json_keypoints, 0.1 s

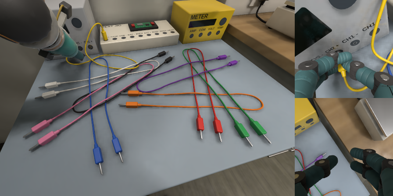R 449 -420 233, 15 -32 -94, -51 -84 20, 18, tips 0 -18 145, 12 18 147, -12 17 147. L 565 131 38, 75 15 -64, -30 -79 -53, 0, tips 0 5 143, 12 4 141, -12 -14 147. Base. Head -15 52. Camera 178 -19 237, 59 -15 -79, -25 -97 0
{"right": {"points": [431.3, -381.9, 345.8, 459.0, -403.9, 229.5, 439.4, -436.1, 237.3], "thumb": [0.0, -18.0, 145.2], "index": [11.5, 17.7, 146.5], "middle": [-11.5, 17.3, 146.7]}, "left": {"points": [475.0, 113.7, 114.7, 562.4, 123.4, 32.4, 568.4, 139.2, 43.1], "thumb": [0.0, 4.7, 143.1], "index": [11.5, 3.6, 141.0], "middle": [-11.5, -13.7, 147.5]}, "base": [0.0, 0.0, 0.000], "head": [-0.254, 0.913]}

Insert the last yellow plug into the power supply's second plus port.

{"right": {"points": [433.6, -381.8, 344.8, 461.1, -403.8, 228.5, 441.5, -435.9, 236.3], "index": [11.5, 17.8, 146.9], "middle": [-11.5, 17.9, 146.3]}, "left": {"points": [488.0, 115.1, 114.9, 576.2, 124.5, 33.6, 582.2, 140.3, 44.3], "thumb": [0.0, -22.9, 123.9], "index": [11.5, 15.5, 133.7], "middle": [-11.5, 16.5, 131.6]}, "base": [0.1, -0.2, 0.000], "head": [-0.251, 0.912]}
